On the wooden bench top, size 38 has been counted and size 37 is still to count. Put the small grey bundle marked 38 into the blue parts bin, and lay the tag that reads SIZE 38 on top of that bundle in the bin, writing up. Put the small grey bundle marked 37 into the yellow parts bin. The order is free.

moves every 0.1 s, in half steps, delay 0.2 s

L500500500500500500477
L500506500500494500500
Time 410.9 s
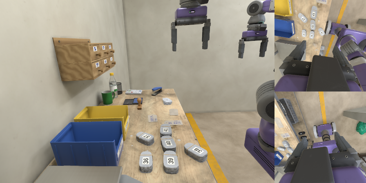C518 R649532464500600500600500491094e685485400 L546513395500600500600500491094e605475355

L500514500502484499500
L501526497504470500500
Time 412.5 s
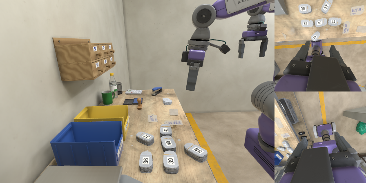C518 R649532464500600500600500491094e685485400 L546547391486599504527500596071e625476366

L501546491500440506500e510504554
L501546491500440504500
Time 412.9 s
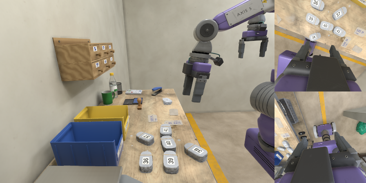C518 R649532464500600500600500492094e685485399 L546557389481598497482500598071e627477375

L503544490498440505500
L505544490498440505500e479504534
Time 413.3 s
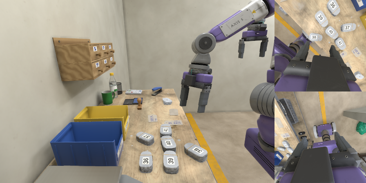C518 R649532464500600500600500491094e685484399 L547567387482597486441500581071e625478387

L503542490495438504500e453494501
L505542492495438504500e445494497
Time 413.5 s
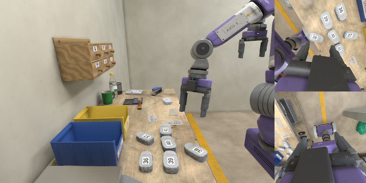C518 R649532464500600500600500491094e685485399 L547572386484597481424500566071e622478389

L506542493496438501500e440496493
L506542493496440501500e433496487
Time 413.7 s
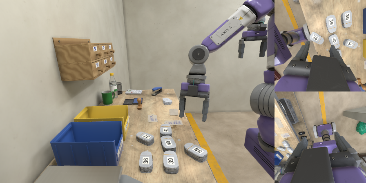C518 R649532464500600500600500491094e685485399 L547576385488596476412500547071e617477389

L505542492496440501500e426498481
L506540493496438501500e422500474
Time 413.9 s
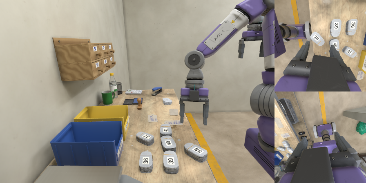C518 R649532464500600500600500491094e685485399 L548581384493596473403501526071e611477389

L506540493496438500500e416504466
L507540495496438500500e414510460
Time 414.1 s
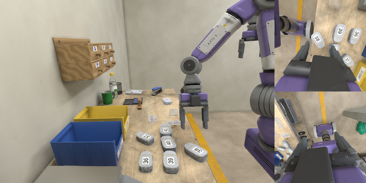C518 R649532464500600500600500492094e685485400 L549585383499595470400500504071e603477387

L505542496496440500500e415516458
L505540496496446500500e425518462
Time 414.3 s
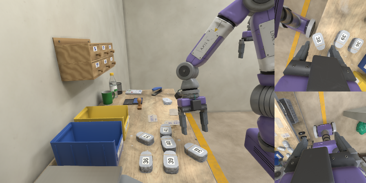C518 R649532464500600500600500491094e685485400 L549590382506595469402501481071e594477383

L506536498497454499500e441518474
L504528499498466501500e457516482
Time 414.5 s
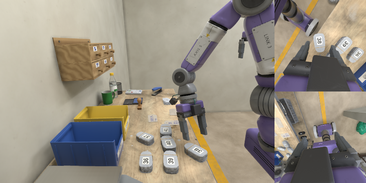C518 R649532464500600500600500491094e685485400 L550594382513594470408500460071e584479379

L502522499498476501500
L503514501500488500500
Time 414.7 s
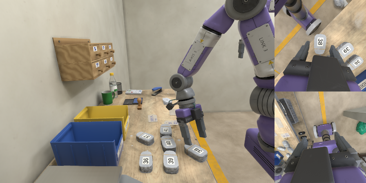C518 R649532464500600500600500491094e685485400 L550598382519594471416500446071e577481376

hold
hold
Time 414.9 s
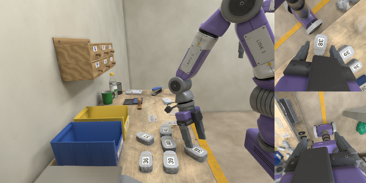C518 R649532464500600500600500491094e685485400 L551600382520594472420500440071e574482374

L500502500500500500500
L500506500
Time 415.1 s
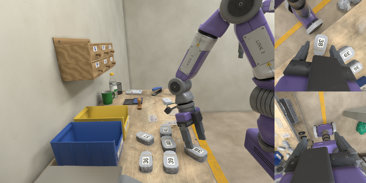C518 R649532464500600500600500491094e685485400 L551600382521594473420500440071e573483374

L497512499
L497514499500498500500
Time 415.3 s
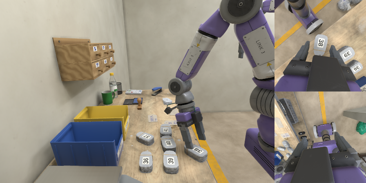C518 R649532464500600500600500491094e685485400 L551600382521594473420500440071e573483374

L497516499e487508505
L500518500e488508513
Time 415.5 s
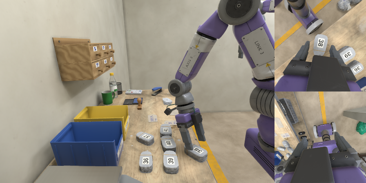C518 R649532464500600500600500491094e685485400 L551602381521594473420500440071e572483374

L501522502e486508518
L499524498e486510518
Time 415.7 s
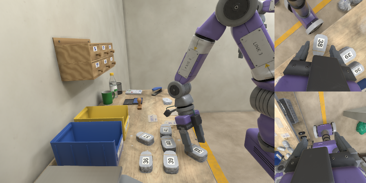C518 R649532464500600500600500491094e685485400 L550603381521594473421500439071e570484374

L499524498e485512517
L500522500e487510516
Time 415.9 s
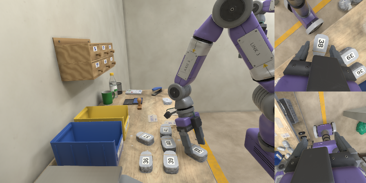C518 R649532464500600500600500492094e685485400 L550606382521594473421500439071e568485376

L500512500
hold
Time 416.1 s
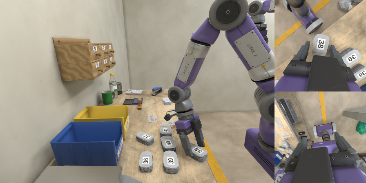C518 R649532464500600500600500491094e685485400 L550609381521594473421500439071e567486378

L500500500
L500500500500500500473
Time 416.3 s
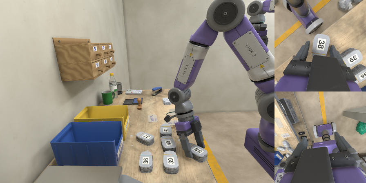C518 R649532464500600500600500491094e685485400 L550610381521594473421500439071e566487379

hold
hold
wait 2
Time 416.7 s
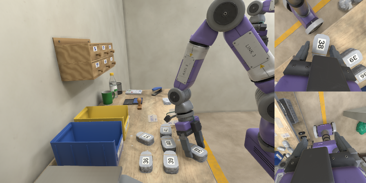C518 R649532464500600500600500491094e685485400 L550610381521594473421500439070e566487379

hold
hold
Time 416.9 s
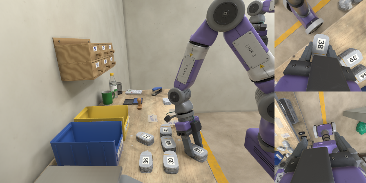C518 R649532464500600500600500491094e685485400 L550610381521594473421500439050e566487379

hold
L498480501500502500500
L496456500500506500500
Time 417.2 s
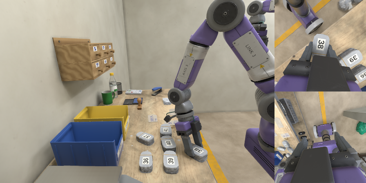C518 R649532464500600500600500491094e685485400 L550610381521594473421500439049e566487379

L485430499500518500500
L474416499500532500500
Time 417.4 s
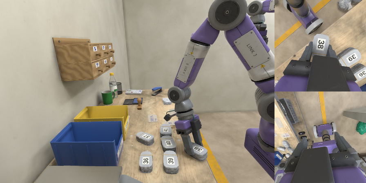C518 R649532464500600500600500491094e685485400 L550607381521594473420500440049e567487378

L461424498500546500500
L452440499500556500500
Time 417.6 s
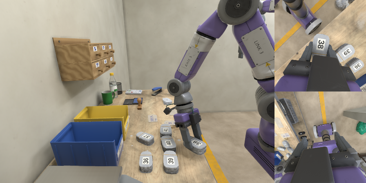C518 R649532464500600500600500491094e685485400 L548599381518594471415500447049e572483375

L448456499499560498500
L446468499498560501500
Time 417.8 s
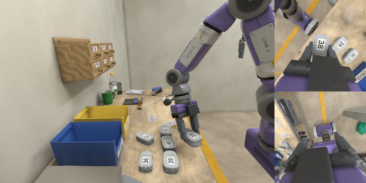C518 R649532464500600500600500491094e685485400 L544591381512594469407500463049e577481372

L442478501498558501500
L441482501500558500500
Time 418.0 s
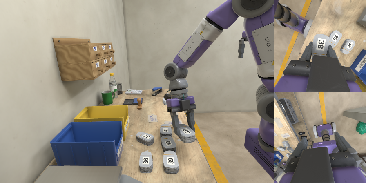C518 R649532464500600500600500491094e685485400 L538587381506594466401501485049e579480371

L436488501500560500500
L434490502501560502500
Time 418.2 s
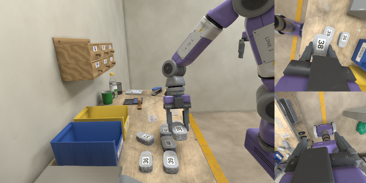C518 R649532464500600500600500491094e685485400 L532584381498594466400500507049e580480370

L432494502500558500500
L427496505500558500500
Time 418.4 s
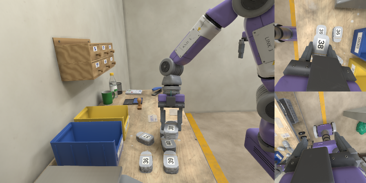C518 R649532464500600500600500491094e685485400 L525583381490594467404500529049e579480370

L422498504500560500500
L416498504500560500500
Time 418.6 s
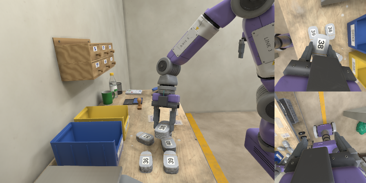C518 R649532464500600500600500491094e685485400 L517583382484594470413500549049e578480371

L410496505500558500500
L406494506501558502500
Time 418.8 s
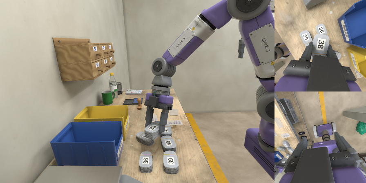C518 R649532464500600500600500491094e685485400 L509582382478594474425500567049e576481372

L404490507501558502500
L404484507500558500500
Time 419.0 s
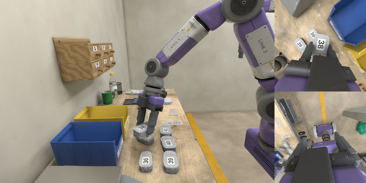C518 R649532464500600500600500491094e685485400 L499582383473594480441500581049e573483373

L413480508500558500500
L424478508501558502500
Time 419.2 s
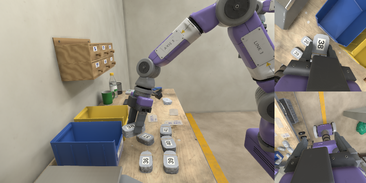C518 R649532464500600500600500491094e685485400 L489581384469594486459500591049e569485375

L440480506501550502500
L456484504498542501500
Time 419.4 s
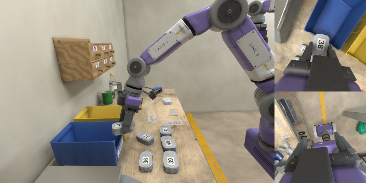C518 R649532464500600500600500491094e685485399 L479579384467594493479500598049e565488377

L471488503498530501500
L482492503500518500500
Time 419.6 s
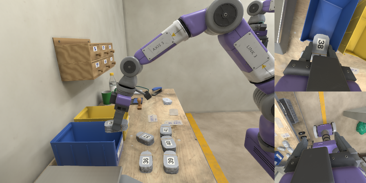C518 R649532464500600500600500491094e685485400 L473577385466594499497500600049e562490377

L491496504500510500500
hold
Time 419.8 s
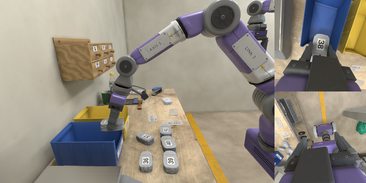C518 R649532464500600500600500491094e685485400 L471576385466594502506500600049e560491376

hold
L502500499
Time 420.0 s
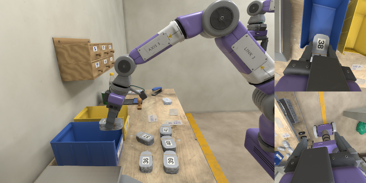C518 R649532464500600500600500491094e685485400 L470575385466594503509500600049e559492376

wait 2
L487512501
L473528502
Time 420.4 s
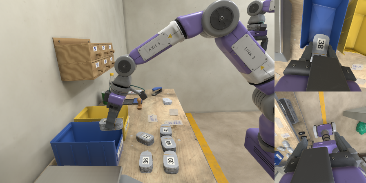C518 R649532464500600500600500491094e685485400 L470575385466594503509500600049e559492376

L456554502
L448572503e444556504
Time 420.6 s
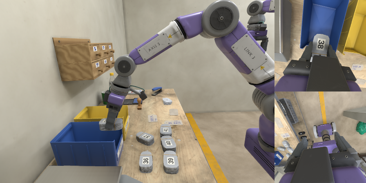C518 R649532464500600500600500491094e685485400 L469576385466594503509500600049e558493376

L456590502
L470596501
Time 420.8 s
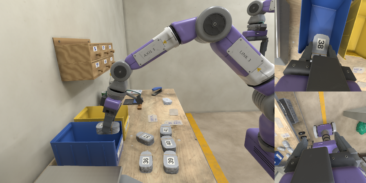C518 R649532464500600500600500491094e685485400 L465581386466594503509500600049e553497378

L487588501
L496570500
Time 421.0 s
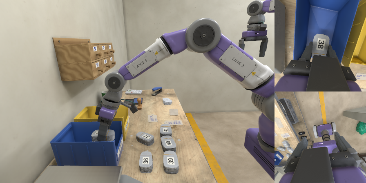C518 R649532464500600500600500491094e685485400 L459591386466594503509500600049e547504378

L502550499
L502534499500500500522
